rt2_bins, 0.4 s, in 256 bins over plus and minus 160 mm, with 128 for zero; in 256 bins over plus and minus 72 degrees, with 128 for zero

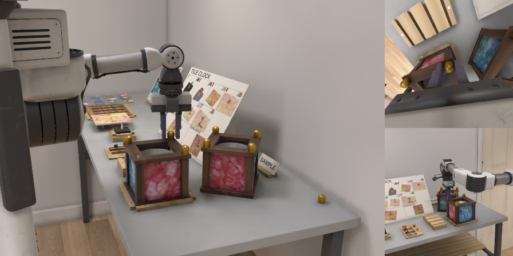R 675 184 148, 0 0 -100, 83 -55 0, 28. Base. Camera -47 -663 504, 66 69 -29, 73 -69 1

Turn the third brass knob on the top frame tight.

0 128 128 128 128 128 133 255 128 128 128
